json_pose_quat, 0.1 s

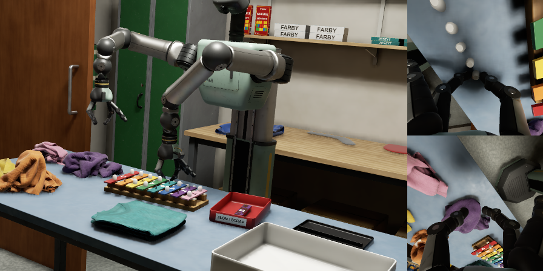R 448 -383 985, 0 0 -100, -90 43 0, 24, tips 0 -22 145, 23 102 129, 0 20 147, -23 102 129. L 401 3 818, -4 1 -100, 96 -26 -4, 12, tips 0 17 145, 23 -101 130, 0 -13 147, -23 -100 132. Base. Camera 1764 1395 1380, -73 -66 -19, -68 73 8
{"right": {"position": [0.448, -0.383, 0.985], "rotation": [0.001, -0.534, 0.846, 0.001], "gripper": 0.024, "thumb": [0.000, -0.022, 0.145], "index": [0.023, 0.102, 0.129], "middle": [0.000, 0.020, 0.147], "ring": [-0.023, 0.102, 0.129]}, "left": {"position": [0.401, 0.003, 0.818], "rotation": [0.016, -0.795, -0.606, 0.014], "gripper": 0.012, "thumb": [0.000, 0.017, 0.145], "index": [0.023, -0.101, 0.130], "middle": [0.000, -0.013, 0.147], "ring": [-0.023, -0.100, 0.132]}, "base": [0.000, 0.000, 0.000]}

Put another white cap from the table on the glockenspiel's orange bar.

{"right": {"middle": [0.000, 0.021, 0.147]}, "left": {"position": [0.400, 0.004, 0.818], "rotation": [0.019, -0.795, -0.606, 0.016], "gripper": 0.000, "thumb": [0.000, 0.016, 0.145], "index": [0.023, -0.100, 0.131], "middle": [0.000, -0.010, 0.146], "ring": [-0.023, -0.100, 0.131]}}
